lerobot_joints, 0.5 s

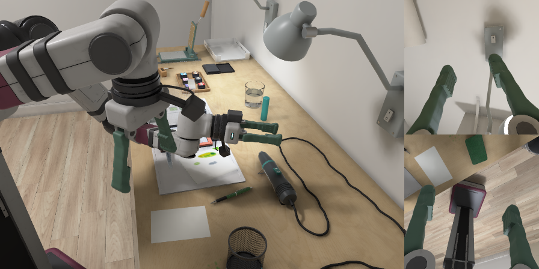R joints 104 -4 12 -158 107 -151, 522 76 341, 0 0 -100, 0 -100 0, 100. L joints 17 24 78 -46 -29 -102, 604 449 213, 89 45 -9, -46 87 -15, 51. Torso joints 736. Camera 807 -214 666, -44 70 -56, 85 53 0
{"right_j1.pos": 104.5, "right_j2.pos": -4.1, "right_j3.pos": 11.6, "right_j4.pos": -157.7, "right_j5.pos": 107.4, "right_j6.pos": -150.9, "right_grip.pos": 100, "left_j1.pos": 17.3, "left_j2.pos": 24.1, "left_j3.pos": 77.8, "left_j4.pos": -45.7, "left_j5.pos": -29.2, "left_j6.pos": -102.0, "left_grip.pos": 51, "t1.pos": 735.8}

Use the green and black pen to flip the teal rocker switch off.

{"right_j1.pos": 104.5, "right_j2.pos": -4.1, "right_j3.pos": 11.7, "right_j4.pos": -157.7, "right_j5.pos": 107.4, "right_j6.pos": -150.9, "right_grip.pos": 100, "left_j1.pos": 21.4, "left_j2.pos": 9.1, "left_j3.pos": 79.7, "left_j4.pos": -37.8, "left_j5.pos": -68.9, "left_j6.pos": -112.4, "left_grip.pos": 51, "t1.pos": 735.8}
